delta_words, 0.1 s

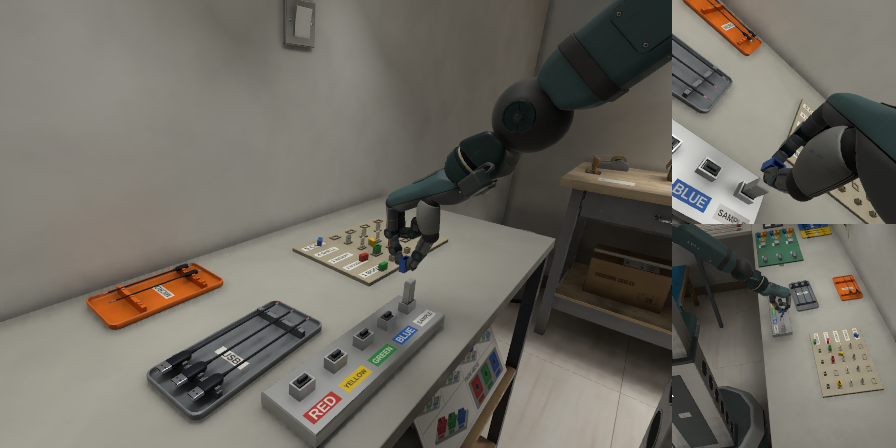R 110 225 482, -2 100 2, -71 -3 70, 0, tips 15 37 124, 16 57 125, 7 45 65. Base. Camera 328, 2 35 94, 100 -5 0

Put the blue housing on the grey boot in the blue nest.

R away 1 tipaway 0 open 1t501506498i501494498m500500500 B535500500
